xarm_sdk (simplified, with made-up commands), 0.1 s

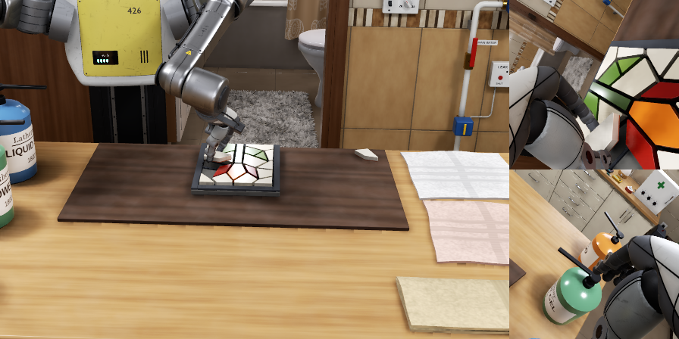R 613 -239 322, 0 0 -100, 100 0 0, 104, tips 9 -10 133, 25 112 135, 7 113 135, -11 113 131. L 609 212 59, -24 -23 -94, 83 -56 -7, 15, tips 15 -29 134, 16 -71 135, 7 -49 68, -11 -46 61. Base. Camera 2103 89 733, -89 13 -43, 13 99 1
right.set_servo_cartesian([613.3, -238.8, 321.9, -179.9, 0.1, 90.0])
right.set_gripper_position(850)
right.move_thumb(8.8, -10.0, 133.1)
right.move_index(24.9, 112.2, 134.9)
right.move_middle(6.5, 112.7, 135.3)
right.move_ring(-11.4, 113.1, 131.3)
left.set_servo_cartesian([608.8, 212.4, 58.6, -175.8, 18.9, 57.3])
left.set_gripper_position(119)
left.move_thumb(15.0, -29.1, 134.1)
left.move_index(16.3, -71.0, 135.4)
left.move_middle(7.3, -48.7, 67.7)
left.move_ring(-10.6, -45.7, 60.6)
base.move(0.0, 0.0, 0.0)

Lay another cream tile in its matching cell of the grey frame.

right.set_servo_cartesian([614.6, -240.1, 320.7, -179.9, 0.0, 90.0])
left.set_servo_cartesian([609.6, 210.7, 50.5, -172.8, 18.2, 59.6])
left.set_gripper_position(0)
left.move_thumb(16.0, -39.1, 131.9)
left.move_index(17.9, -60.6, 132.8)
left.move_middle(7.3, -48.7, 67.6)
left.move_ring(-10.6, -45.4, 60.6)
base.move(0.1, 0.1, 0.0)
